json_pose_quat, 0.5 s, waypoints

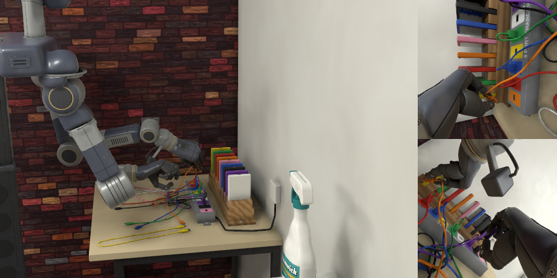R 448 -32 100, 70 -38 -60, 65 0 76, 4, tips 17 33 106, 18 61 108, 6 43 74, -10 40 66, -22 39 60. L 579 126 93, 52 43 -74, -67 74 -5, 0, tips 14 -37 125, 16 -55 126, 6 -44 65, -9 -41 57, -21 -39 53. Base. Camera -71 -1752 739, 34 91 -26, 94 -35 -1
{"right": {"position": [0.448, -0.032, 0.100], "rotation": [0.414, 0.687, 0.574, 0.165], "gripper": 0.004, "thumb": [0.017, 0.033, 0.106], "index": [0.018, 0.061, 0.108], "middle": [0.006, 0.043, 0.074], "ring": [-0.010, 0.040, 0.066], "little": [-0.022, 0.039, 0.060]}, "left": {"position": [0.579, 0.126, 0.093], "rotation": [0.346, -0.343, 0.866, 0.110], "gripper": 0.000, "thumb": [0.014, -0.037, 0.125], "index": [0.016, -0.055, 0.126], "middle": [0.006, -0.044, 0.065], "ring": [-0.009, -0.041, 0.057], "little": [-0.021, -0.039, 0.053]}, "base": [0.000, 0.000, 0.000]}

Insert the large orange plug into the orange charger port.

{"right": {"position": [0.447, -0.032, 0.100], "middle": [0.007, 0.044, 0.074], "ring": [-0.010, 0.040, 0.067], "little": [-0.021, 0.038, 0.060]}, "left": {"position": [0.569, 0.136, 0.109], "rotation": [0.158, -0.522, 0.836, 0.059], "thumb": [0.016, -0.051, 0.121], "index": [0.019, -0.039, 0.121], "middle": [0.006, -0.045, 0.063], "ring": [-0.010, -0.041, 0.057], "little": [-0.021, -0.041, 0.051]}}
